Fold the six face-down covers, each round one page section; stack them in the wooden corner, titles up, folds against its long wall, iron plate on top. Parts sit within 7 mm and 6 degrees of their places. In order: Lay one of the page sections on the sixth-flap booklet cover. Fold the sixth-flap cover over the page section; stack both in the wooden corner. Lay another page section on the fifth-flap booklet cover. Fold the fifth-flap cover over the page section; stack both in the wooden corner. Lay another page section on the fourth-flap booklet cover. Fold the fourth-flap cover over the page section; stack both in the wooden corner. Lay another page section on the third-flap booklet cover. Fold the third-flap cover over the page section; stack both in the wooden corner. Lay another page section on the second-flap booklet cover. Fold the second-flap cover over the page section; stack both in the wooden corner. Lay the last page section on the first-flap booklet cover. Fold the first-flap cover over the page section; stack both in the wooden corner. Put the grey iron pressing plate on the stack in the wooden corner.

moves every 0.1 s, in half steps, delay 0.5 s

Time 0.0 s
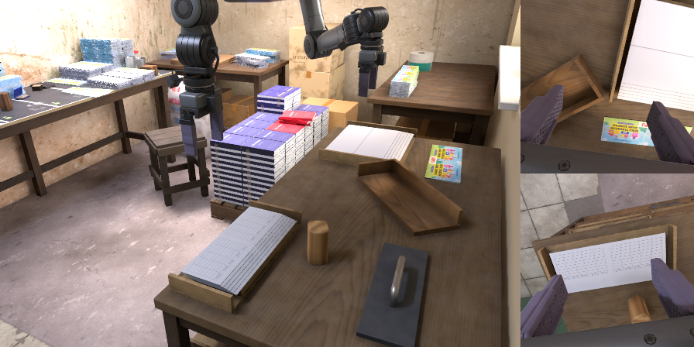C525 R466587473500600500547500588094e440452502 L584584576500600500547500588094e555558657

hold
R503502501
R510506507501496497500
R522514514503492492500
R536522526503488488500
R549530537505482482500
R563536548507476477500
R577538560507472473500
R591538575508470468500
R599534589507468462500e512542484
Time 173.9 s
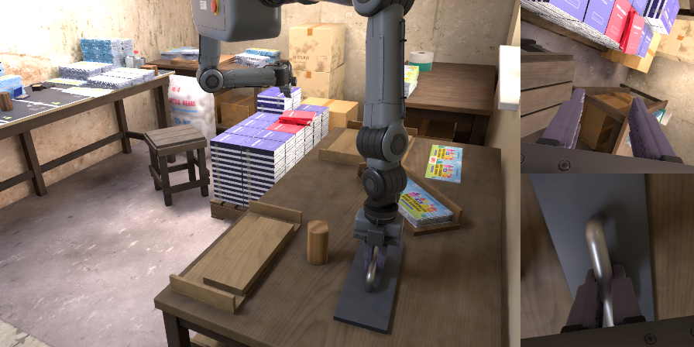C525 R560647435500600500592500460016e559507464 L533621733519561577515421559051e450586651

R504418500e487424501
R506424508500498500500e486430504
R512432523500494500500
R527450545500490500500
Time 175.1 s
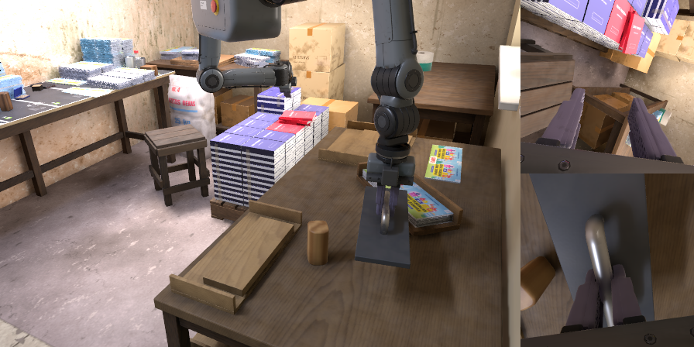C525 R568620452500600499596500472015e556477467 L533621734519561577515421559051e450586651

R543496581502482499500
R545496581502484499500
R543498581502484499500
R544498583502482499500
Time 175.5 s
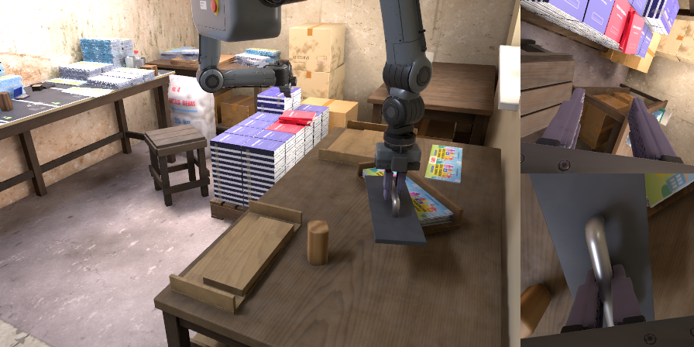C525 R577621470500600500599500485015e558477468 L533621733519561577515421559051e450586651

R543496581502482499500
R542496580502484499500
R541498576502486499500
R537496567502486499500
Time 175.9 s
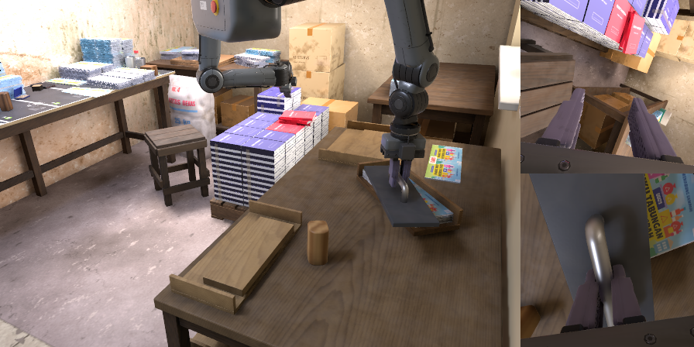C525 R586622489500600500600500499015e560484467 L533621733519561577515421559051e450586651

R529496555502488499500
R522494539502492499500
R513494525500496500500
R509492511
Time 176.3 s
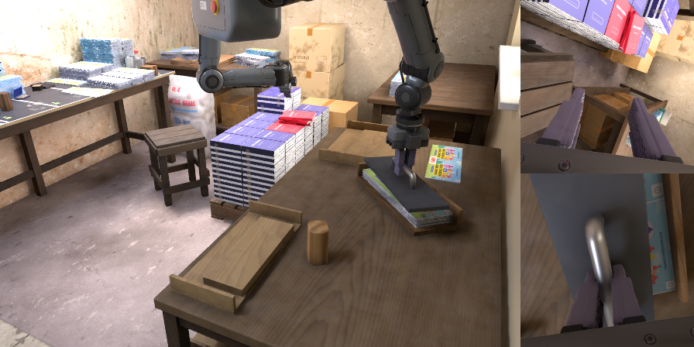C525 R595623507500600500599500513015e563496467 L533621733519561577515421559051e450586651

hold
hold
hold
hold
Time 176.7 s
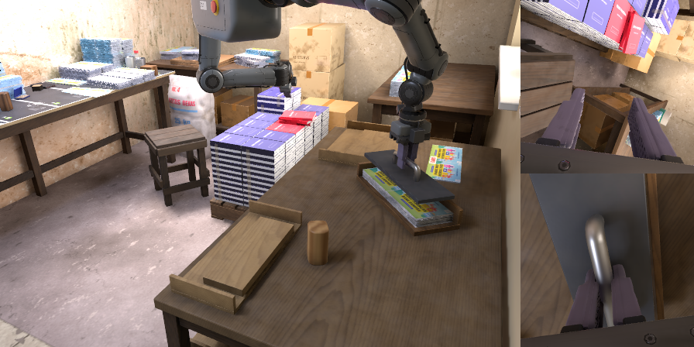C525 R601623518500600501598499520015e566508469 L533621733519561577515421559051e450586651

R501508502500498500500
R502522504
R502528505498500501500
R504526505
